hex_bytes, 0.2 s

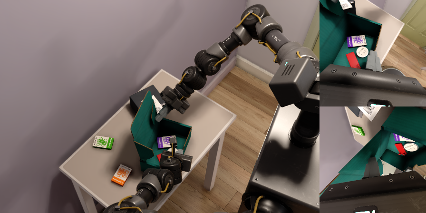R -20 1408 930, -66 58 -48, 73 65 -20, 0. L 62 1466 809, 19 66 72, 97 0 -25, 0. Base. Camera 1558, -1 82 57, 100 1 0

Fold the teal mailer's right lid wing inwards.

8008E7706800800800FF7800800800800800800FFF800800800
